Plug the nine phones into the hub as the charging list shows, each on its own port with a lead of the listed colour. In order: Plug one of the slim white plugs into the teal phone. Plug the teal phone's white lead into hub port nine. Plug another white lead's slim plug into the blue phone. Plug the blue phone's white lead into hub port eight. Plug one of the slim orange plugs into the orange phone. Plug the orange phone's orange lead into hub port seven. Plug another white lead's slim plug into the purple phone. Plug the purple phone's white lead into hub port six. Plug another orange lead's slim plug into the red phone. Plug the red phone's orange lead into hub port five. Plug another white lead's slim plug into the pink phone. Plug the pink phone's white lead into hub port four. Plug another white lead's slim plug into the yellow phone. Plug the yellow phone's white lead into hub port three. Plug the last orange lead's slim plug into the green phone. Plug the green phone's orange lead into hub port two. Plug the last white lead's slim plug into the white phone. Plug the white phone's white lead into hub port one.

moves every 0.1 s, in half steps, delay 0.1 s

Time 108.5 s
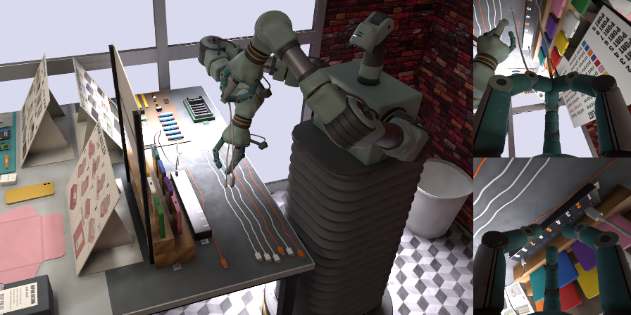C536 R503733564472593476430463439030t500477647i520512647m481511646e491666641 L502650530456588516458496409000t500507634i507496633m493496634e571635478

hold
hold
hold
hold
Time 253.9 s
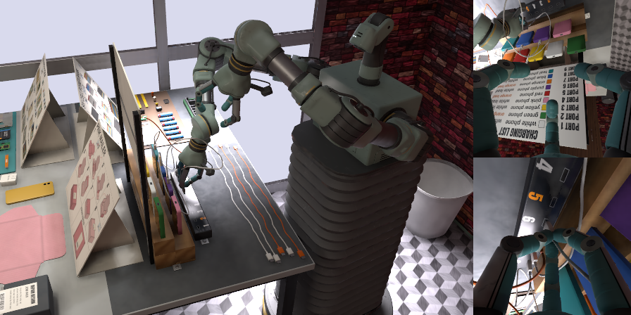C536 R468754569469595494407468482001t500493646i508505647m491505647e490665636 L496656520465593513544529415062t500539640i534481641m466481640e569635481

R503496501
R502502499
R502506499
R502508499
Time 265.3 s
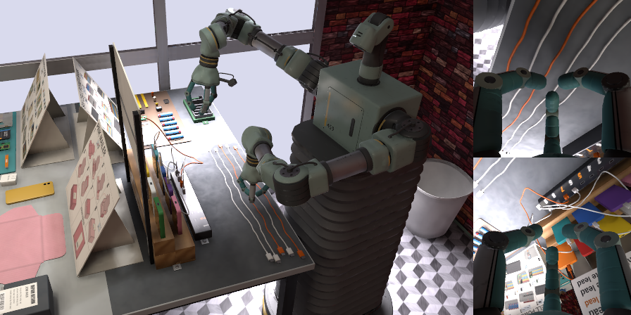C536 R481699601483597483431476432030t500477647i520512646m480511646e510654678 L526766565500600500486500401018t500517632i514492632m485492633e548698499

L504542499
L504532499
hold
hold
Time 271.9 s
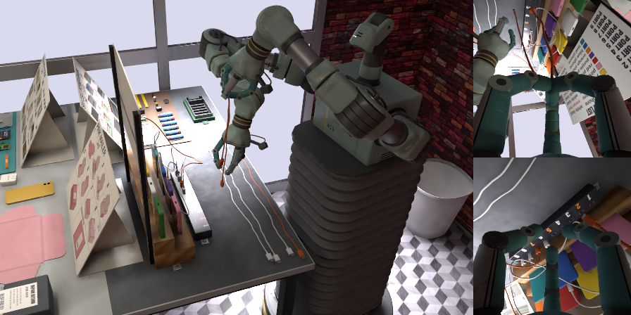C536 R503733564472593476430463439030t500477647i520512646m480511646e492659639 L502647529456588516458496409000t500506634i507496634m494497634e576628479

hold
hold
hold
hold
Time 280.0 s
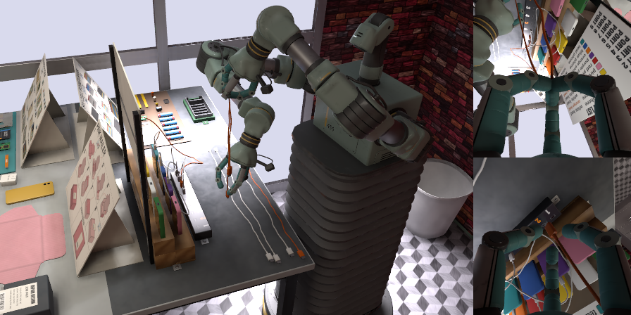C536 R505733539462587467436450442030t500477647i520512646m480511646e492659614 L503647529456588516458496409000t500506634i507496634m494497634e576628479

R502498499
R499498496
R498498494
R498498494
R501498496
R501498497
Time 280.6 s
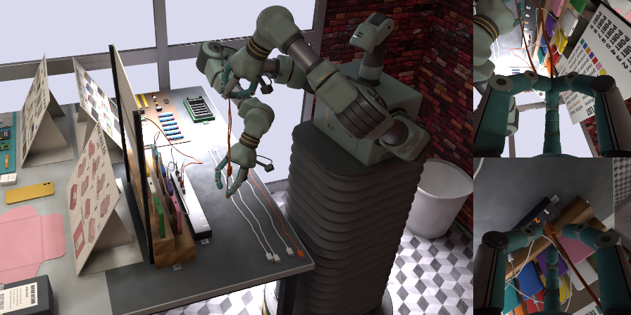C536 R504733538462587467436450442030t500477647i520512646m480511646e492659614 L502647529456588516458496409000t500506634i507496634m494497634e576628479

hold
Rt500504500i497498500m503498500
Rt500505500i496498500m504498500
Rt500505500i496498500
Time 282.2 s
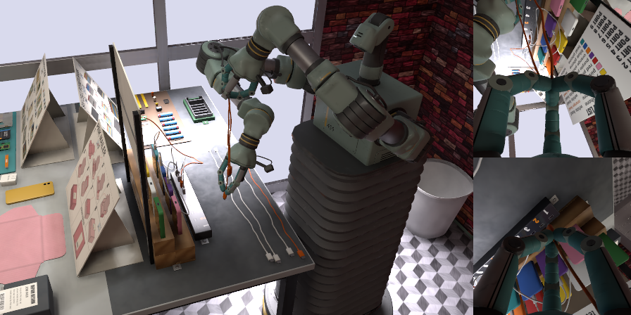C536 R504733538462587467436450442001t500494646i508505647m491504647e492659613 L502647529456588516458496409000t500506634i507496634m494497634e576628479

hold
hold
hold
R498494507t500507496i489495494m511494494 L501500504501496497500t500491493i488507490m513507489
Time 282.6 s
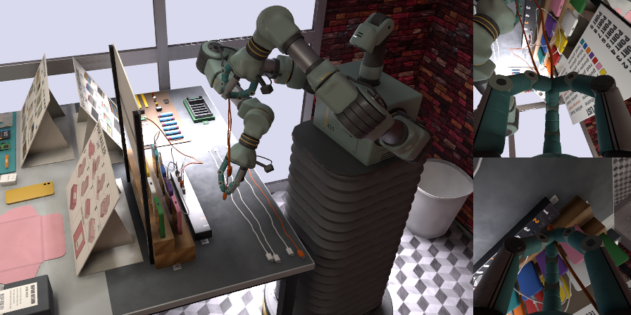C536 R504733538462587467436450442000t500495647i509504647m491504647e492659613 L502647529456588516458496409000t500506634i507496634m494497634e576628479

R490488516499502498500t500508496i488494494 L498504507505492496500t500492493i489507491m512507490
R477478532501508497500 L491512513510486493500t500492494i489506492m511506491
R463468549501512496500m512494493 L488520521514480491500t500493494i490506492
R447456571503518495500i489495493 L480530529521470487500t500493495m511506492
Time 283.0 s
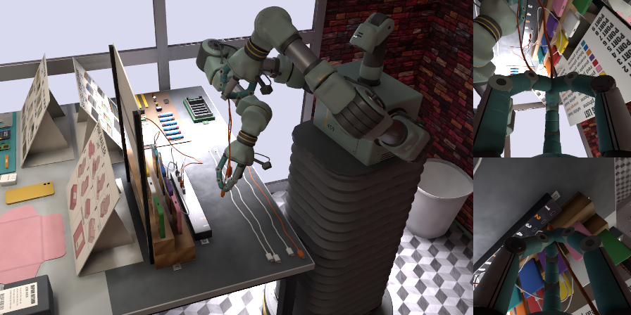C536 R501730541462587468433451444000t500495646i508503647m492504647e491658619 L501649530457589518464501407000t500506634i507496634m494497634e574629481

R431446588502522493500 L475536535525462486500i490506493m510506492
R419436604504526492500 L470542539530456482500
R411430613503528491500 L467546542532452482500
R409426618505528490500 L467548544533450479500i491505493m510505492
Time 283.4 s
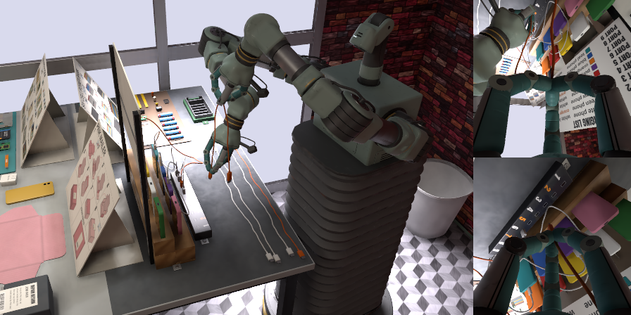C536 R491723554462589474426454451000t500496646i508503647m492504647e493654632 L497654535460589521482515403000t500506634i507496634m494497635e570632483

R409426618505530490500 L467550544535450479500
R406424615505530490500 L467548542535450479500
R401424608505532490500 L467550542536450481500
R386426585505534488500 L466548540534448481500
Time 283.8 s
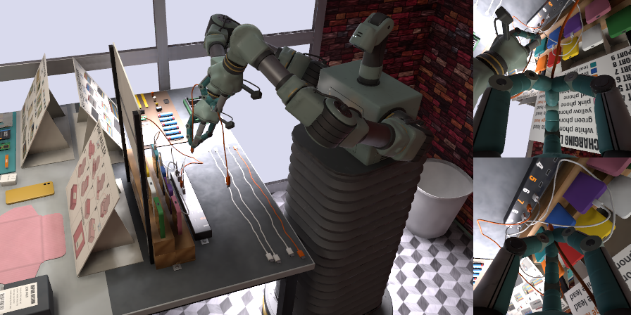C536 R475712573464591482417459463000t500496646i508503647m492504647e498651652 L491662543464589528512534407000t500506634i507496634m494497635e563639486

R372430554507534487500 L467550542534448481500
R363440509507534487500 L468548539534450481500
R361452470505532490500 L470546539534454481500
R373474447504526492500 L474540531528458483500
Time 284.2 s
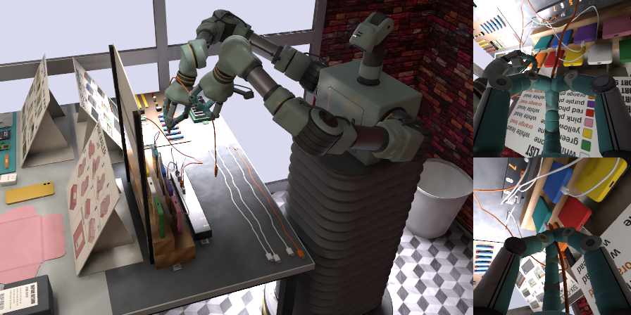C536 R455702582468594491408467478000t500496646i508503647m492504647e500648655 L486670550465587534541547422000t500506634i507496634m494497635e557648489

R391496444503522497500 L481532527523466487500
R415526455504514499500 L488522521518474490500
R440548468 L495514516513484494500
R465554482 L499506511507490496500
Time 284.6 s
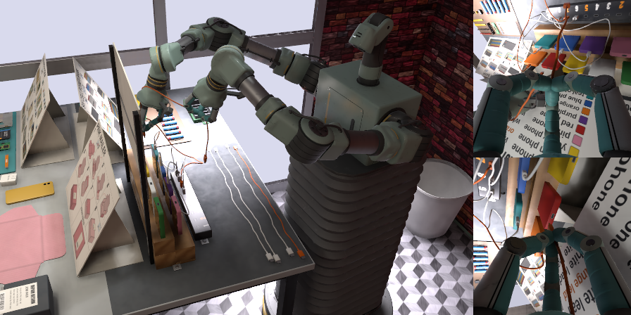C536 R437702574471596496405471488000t500496646i508503647m492504647e495648636 L482676554465585539558552437000t500506634i507496634m494497635e553654491

R482544491
R494526495499500503500 L503498501
hold
hold
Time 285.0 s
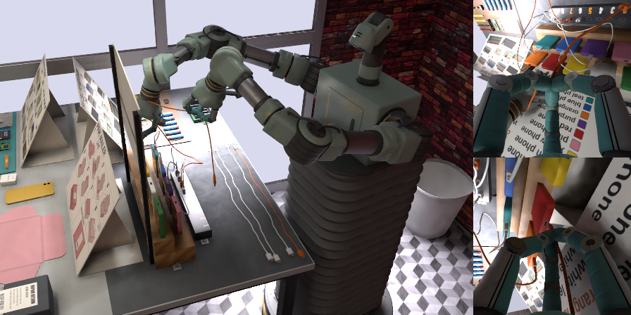C536 R433709572470595496405470488000t500496646i508503647m492504647e493653632 L481677555465585539560553440000t500506634i507496634m494497635e552656492

hold
hold
hold
hold
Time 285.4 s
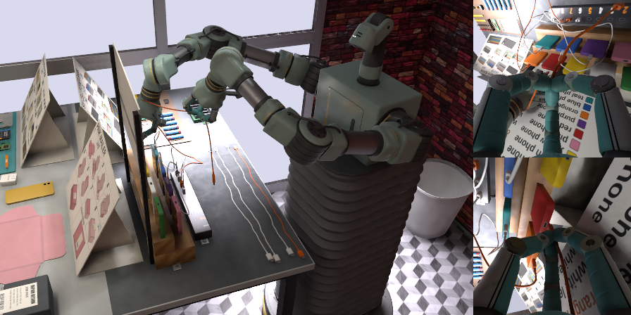C536 R433709572470595496405470488000t500496646i508503647m492504647e493653632 L481677555465585539560553440000t500506634i507496634m494497635e552656492

hold
hold
hold
hold
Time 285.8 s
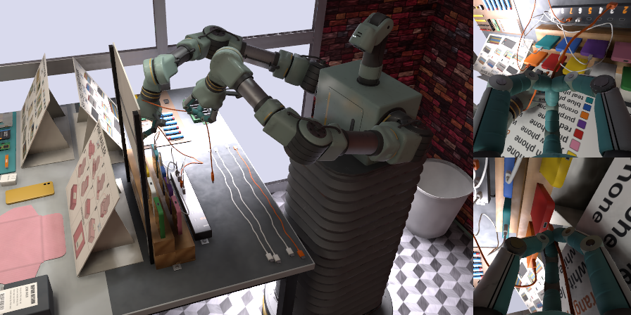C536 R433709572470595496405470488000t500496646i508503647m492504647e493653632 L481677555465585539560553440000t500506634i507496634m494497635e552656492

hold
hold
R504496501500504500500
R508498506497520503500
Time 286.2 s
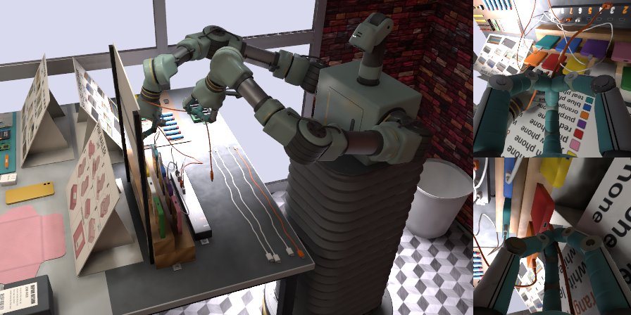C536 R433709572470595496405470489000t500496646i508503647m492504647e493653632 L481677555465585539560553440000t500506634i507496634m494497635e552656492

R509502510494536506500
R509504510494534506500
R506506506
R505506503499510503500
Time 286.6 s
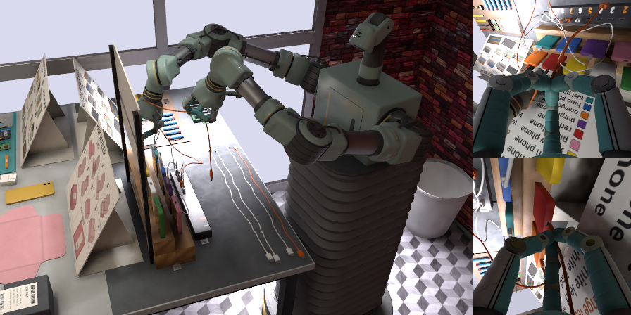C536 R434710573467595498406467504000t500496646i508503647m492504647e493652633 L481677555465585539560553440000t500506634i507496634m494497635e552656492

R503508501
R503508501
R503508501
hold
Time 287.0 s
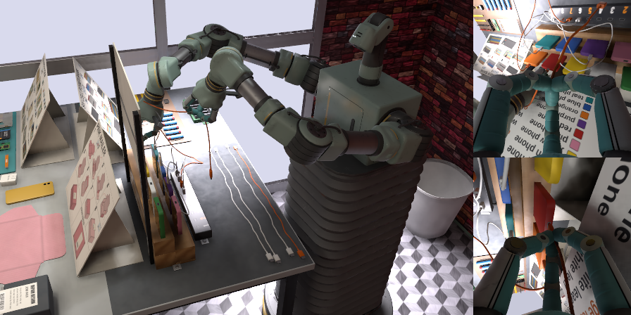C536 R434711574467594499406467507000t500496646i508504647m492504647e493653633 L481677555465585539560553440000t500506634i507496634m494497635e552656492

hold
hold
hold
hold
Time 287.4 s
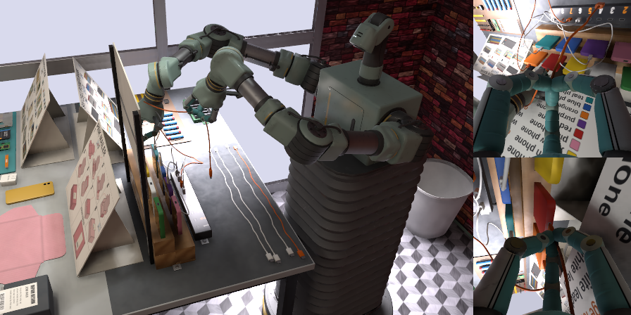C536 R434711574466594499406467507000t500496646i508504647m492505647e493653633 L481676555465585539560553440000t500506634i507496634m494497635e552656492

hold
hold
hold
R504508501
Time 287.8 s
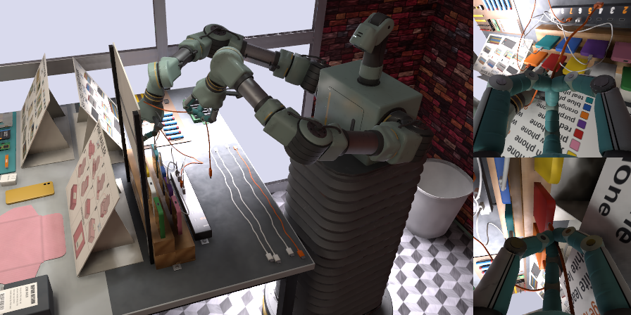C536 R434712574466594499406467507000t500496646i508504647m492505647e493653633 L481677555465585539560553440000t500506634i507496634m494497635e552656492

R507514502
R509518501
R509522503
R509524503
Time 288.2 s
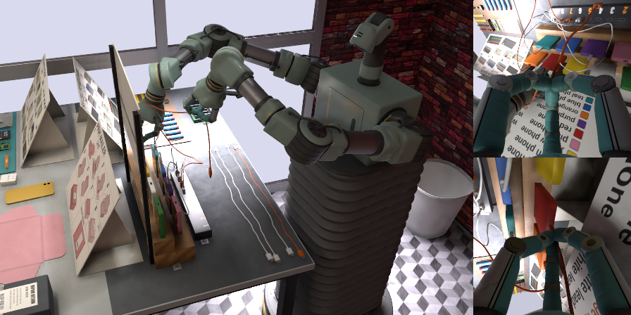C536 R435712574466594499406466507000t500496646i509504647m493505647e493653634 L482676555465585539560553440000t500506634i507496634m494497635e552656492

R507526502
hold
hold
hold
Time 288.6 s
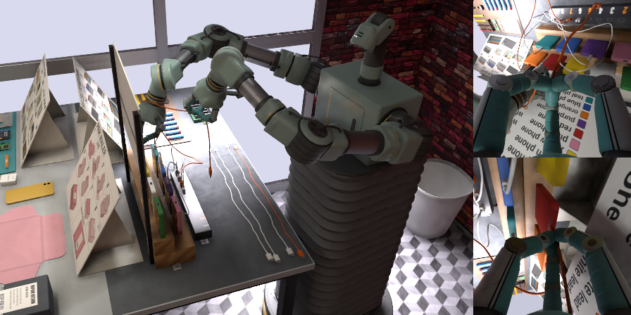C536 R435713574465594498406465507000t500497646i509505647m493506647e493654635 L482676555465585539560553440000t500506634i507496634m494497635e552656492

hold
R505514503t500504497i490494495m509494495
R505508503t500495499i498499497m500498497
R504506501t500484501i508505500m491504500
R503502501t500483501i511507500m488506500
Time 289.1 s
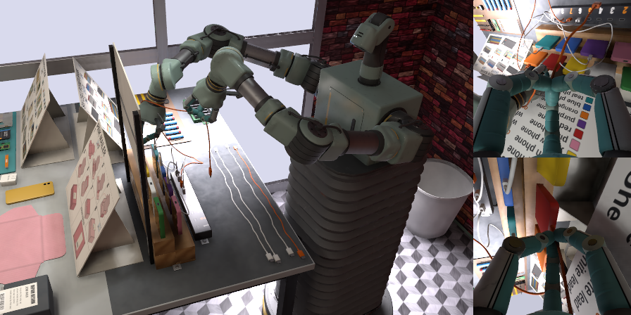C536 R435713574466594498406466507002t500494645i509505646m492506646e493654635 L481677555465585539560553440000t500506634i507496634m494497635e552656492

R504498501t500485501i512507501m487506501
R506492500t500493500i511505501m493504500
R514488498i505502500m497501500
R524486497i501500500
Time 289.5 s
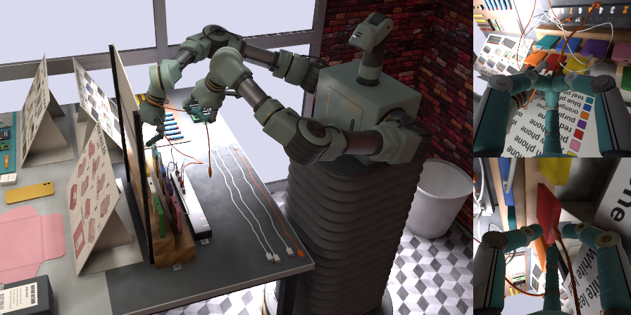C536 R435714574467594499406467506032t500477646i522513646m480512646e493653635 L481677555465585539560553440000t500506634i507496634m494497635e552656492

R543482497i498499500
R560480496
R573478500500496500500
R581478506500490500500
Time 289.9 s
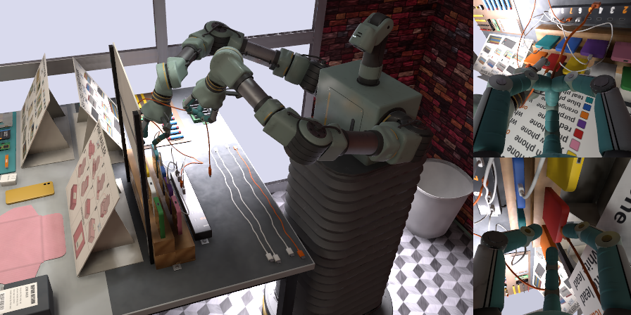C536 R443711574466594499406467506031t500477646i520512646m480511646e494650638 L481677555465585539560553440000t500506634i507496634m494497635e552656492

R585484518501476502500
R586490528501462502500
R588496540501448504500
R590498548501438504500 L504496499
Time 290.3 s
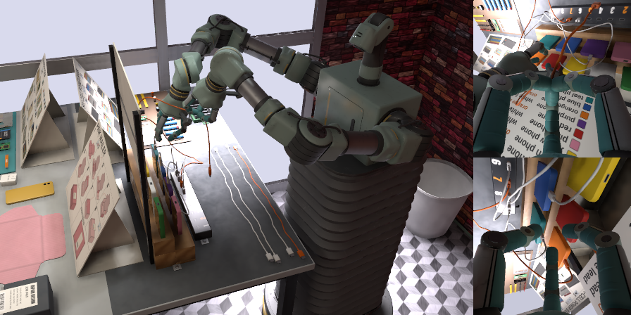C536 R456710577466594493407465490031t500477646i520512646m480511646e497649649 L481677555465585539560553440000t500506634i507496634m494497635e552656492

R593500551501434504500
R593500551501432504500
R591506545501432504500 L506496498
R587518538503436503500
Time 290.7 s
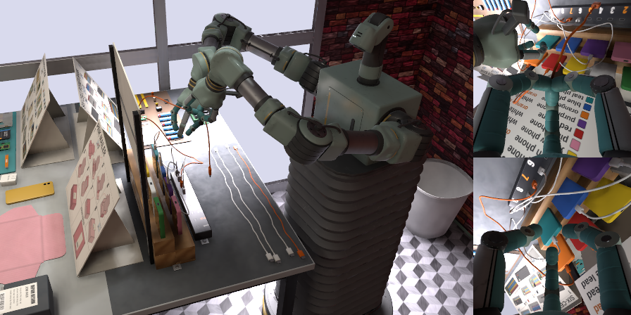C536 R468710584467593483416463461031t500477646i520512646m480511646e501653661 L481676555465585539560553440000t500506634i507496634m494497635e552656492

R584544527503452503500
R578568514501470502500 L504496499
R566580503
R553576494
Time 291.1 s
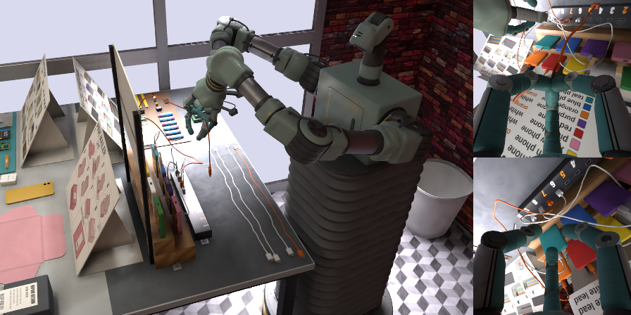C536 R482719588471593476429462440031t500477646i520512646m480511646e504661672 L482676555465585539560553440000t500506634i507496634m494497635e552656492

R537558493
R525540492
R515522495
hold
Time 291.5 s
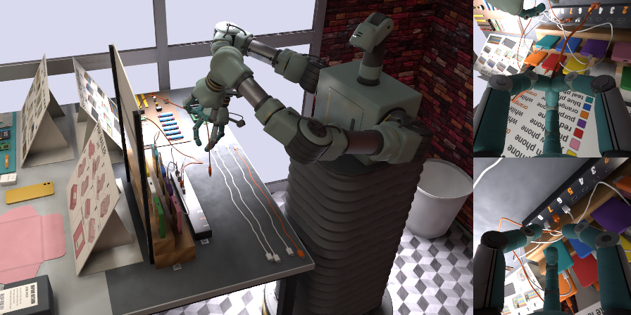C536 R486727587471593475430462440031t500477646i520512646m480511646e503664672 L481676555465585539560553440000t500506634i507496634m494497635e552656492

hold
hold
hold
R506496492502502499500
R512496484502506499500
